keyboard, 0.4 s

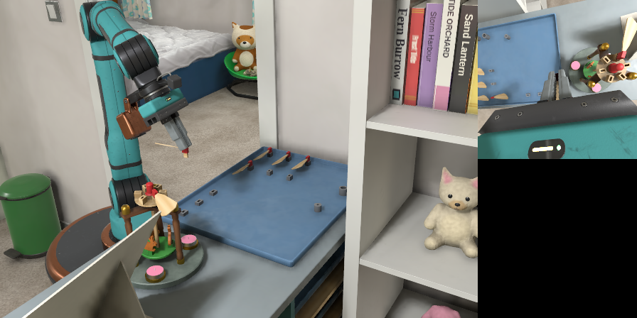R -153 463 1105, 42 88 -23, -49 1 -87, 7. Camera 1494, -2 42 91, 100 6 0

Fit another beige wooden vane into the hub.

> a62 f12 s60 e21 x7
